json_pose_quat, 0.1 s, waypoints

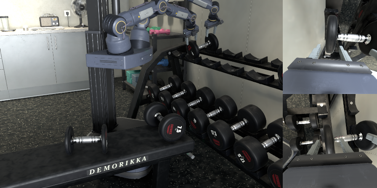R 363 473 858, -4 55 -83, 69 62 38, 68. L 486 599 903, -13 46 -88, -69 -68 -26, 62. Camera 763 -1534 1096, -36 88 -31, 93 37 -2
{"right": {"position": [0.363, 0.473, 0.858], "rotation": [0.124, -0.351, -0.890, -0.263], "gripper": 0.068}, "left": {"position": [0.486, 0.599, 0.903], "rotation": [0.200, -0.904, 0.346, 0.148], "gripper": 0.062}}

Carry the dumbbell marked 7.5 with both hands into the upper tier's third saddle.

{"right": {"position": [0.367, 0.414, 0.896], "rotation": [0.123, -0.310, -0.911, -0.245], "gripper": 0.071}, "left": {"position": [0.485, 0.546, 0.941], "rotation": [0.200, -0.904, 0.347, 0.148], "gripper": 0.065}}
